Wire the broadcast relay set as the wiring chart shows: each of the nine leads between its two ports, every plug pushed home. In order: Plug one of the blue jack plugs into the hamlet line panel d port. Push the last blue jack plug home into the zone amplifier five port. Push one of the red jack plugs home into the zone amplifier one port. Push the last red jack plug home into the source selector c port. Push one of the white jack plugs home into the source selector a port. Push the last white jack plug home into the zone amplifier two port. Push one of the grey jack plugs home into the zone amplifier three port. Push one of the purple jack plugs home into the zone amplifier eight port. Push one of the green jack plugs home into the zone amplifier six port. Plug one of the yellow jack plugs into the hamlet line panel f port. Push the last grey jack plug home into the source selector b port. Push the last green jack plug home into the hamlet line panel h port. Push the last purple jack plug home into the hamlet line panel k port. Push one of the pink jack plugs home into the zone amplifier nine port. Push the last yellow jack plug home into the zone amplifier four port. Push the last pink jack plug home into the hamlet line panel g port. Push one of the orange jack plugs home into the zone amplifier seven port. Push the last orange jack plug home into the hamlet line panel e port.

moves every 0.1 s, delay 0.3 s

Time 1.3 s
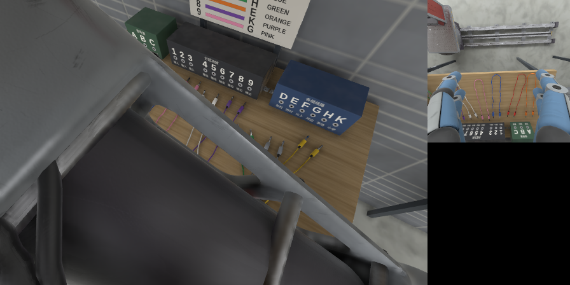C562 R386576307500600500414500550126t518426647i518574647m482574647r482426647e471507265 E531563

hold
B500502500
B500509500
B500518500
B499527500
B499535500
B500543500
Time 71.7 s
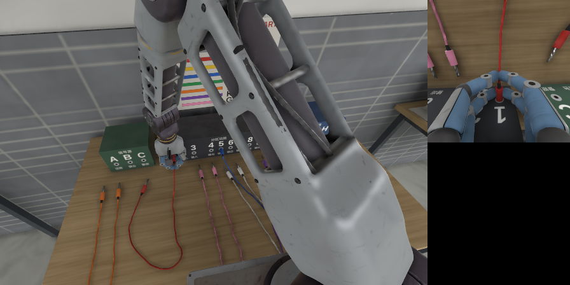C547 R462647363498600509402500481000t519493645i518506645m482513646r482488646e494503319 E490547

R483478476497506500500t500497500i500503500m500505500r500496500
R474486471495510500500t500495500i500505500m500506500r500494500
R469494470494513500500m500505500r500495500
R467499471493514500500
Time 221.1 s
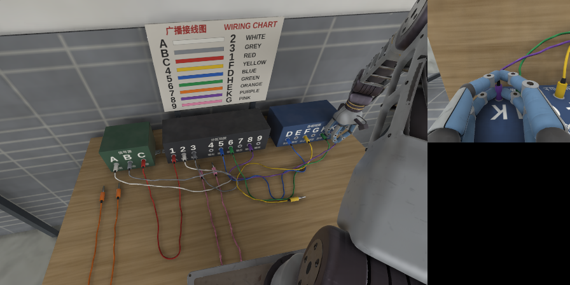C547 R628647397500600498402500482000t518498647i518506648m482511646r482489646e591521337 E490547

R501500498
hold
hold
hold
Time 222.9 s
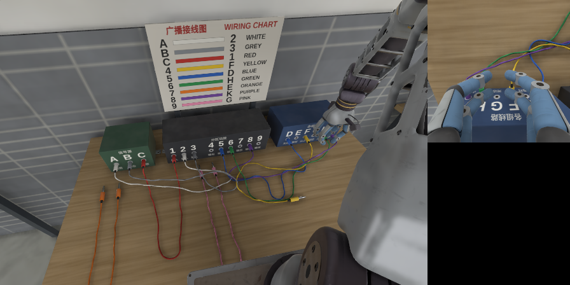C547 R606635383500600499402500481021t518482646i518518647m482519646r482482646e580502328 E490547

R449500477498499500500
R449500477
R449500476
R448500476499500500500
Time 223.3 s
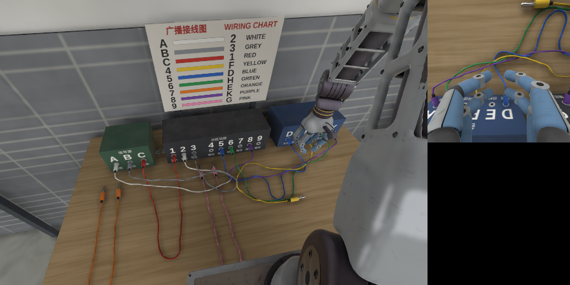C547 R584635373501600497402500481020t518482646i518518647m482519646r482482646e568495325 E490547

R448501477498500500500
R449501477
R449500477499499501500
R449500476498499501500
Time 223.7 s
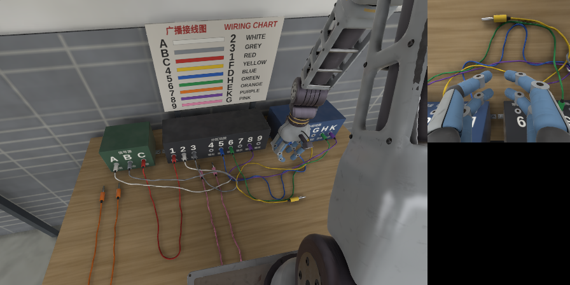C547 R561635362502600496402501480020t518482646i518518647m482519646r482482646e555489321 E490547

R449500476
R448500476499500500500
R448500476499500500500
R449500477
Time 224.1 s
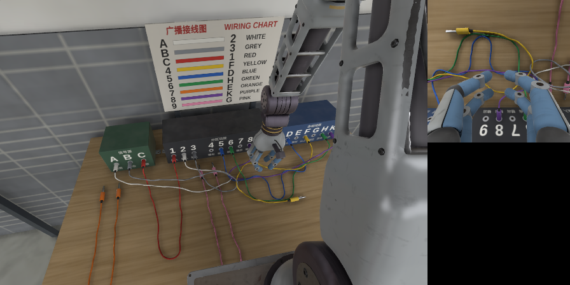C547 R540635352502600493402500479020t518482646i518518647m482519646r482482646e542486319 E490547

R449499477498500501500
R449501477
R450505478
R454510479499499501500
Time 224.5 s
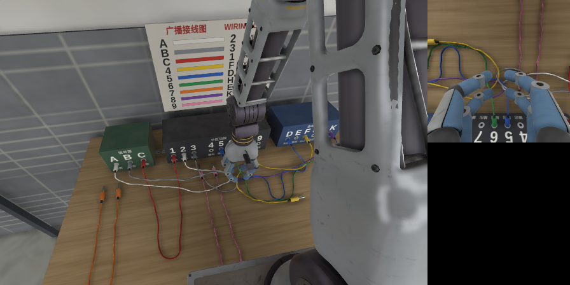C547 R518635342503600493402501479020t518482646i518518647m482519646r482482646e528485314 E490547

R466515485
R479518491
R490512496
hold
